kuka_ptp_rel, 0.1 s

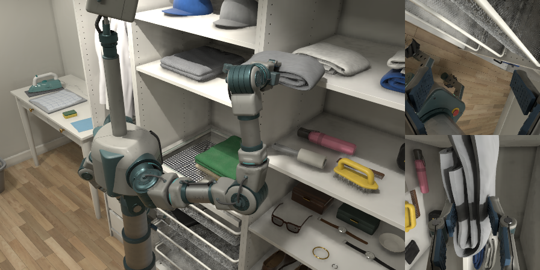R joints 113 52 -22 89 -87 100 -77, 380 -332 1752, 79 56 -24, 19 14 97, 40. L joints -30 27 -16 77 124 -8 145, 210 298 680, 63 -27 -73, 56 -50 66, 96. Torso joints 552. Base. Camera -233 -1177 2133, 36 79 -50, 91 -41 0

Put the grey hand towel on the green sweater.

R: PTP_REL {A1 -5.29, A2 3.08, A3 3.62, A4 4.27, A5 3.93, A6 -1.72, A7 0.49}
R: GRIP(30.5)
